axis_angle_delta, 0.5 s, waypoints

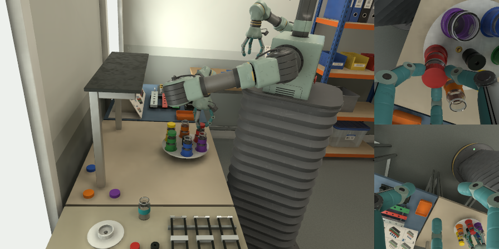R 294 -429 1222, 0 0 -100, -40 92 0, 73, tips 0 -44 146, 39 22 146, -38 22 146. L 365 76 954, 0 -1 -100, 3 100 -1, 33, tips 0 22 146, 23 -14 146, -21 -12 146. Base. Camera -57 1203 1539, 36 -82 -44, -90 -43 7

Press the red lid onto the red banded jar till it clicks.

right position: 0.0 0.0 0.0; gripper: 7.3; thumb: 0.0 -0.1 0.0; index: 0.1 0.1 0.0; middle: 0.0 0.0 0.0
left position: 0.1 0.0 -0.9; rotation: 0.95 0.32 0.00 0.5; gripper: 1.7; thumb: 0.0 -1.8 -0.9; index: -2.4 1.2 -1.2; middle: 2.4 1.4 -1.4
base: 0.0 0.0 0.0
